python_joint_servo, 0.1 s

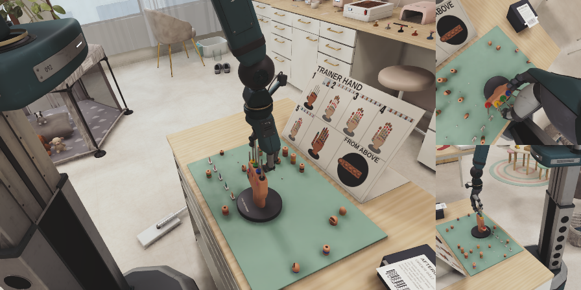R joints -9 67 96 16 76, 519 110 211, -23 55 -80, 32 -73 -60, 52, tips 4 27 122, 21 93 125, 6 96 125. Torso joints 936. Base. Camera 465 -512 685, -7 81 -58, 99 0 -12
arm.servo_j([-0.159, 1.175, 1.681, 0.277, 1.321])
arm.gripper.move(0.052)
arm.move_thumb(0.004, 0.027, 0.122)
arm.move_index(0.021, 0.093, 0.125)
arm.move_middle(0.006, 0.096, 0.125)
torso.move(0.936)
base.move(0.000, 0.000, 0.000)

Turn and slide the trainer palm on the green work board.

arm.servo_j([-0.158, 1.182, 1.657, 0.304, 1.199])
arm.gripper.move(0.060)
arm.move_thumb(0.005, 0.021, 0.123)
arm.move_index(0.021, 0.098, 0.125)
arm.move_middle(0.007, 0.097, 0.125)
